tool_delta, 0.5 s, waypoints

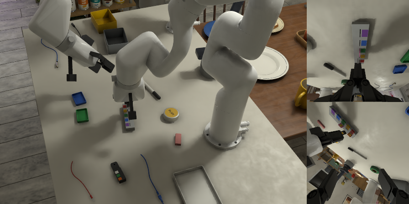R -163 799 973, 69 72 4, -59 53 61, 89. L -72 866 879, -5 94 34, -99 0 -16, 0. Camera 937, 1 70 71, 100 -2 0

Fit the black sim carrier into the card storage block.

R511503529519481512500 L500500500500500500501
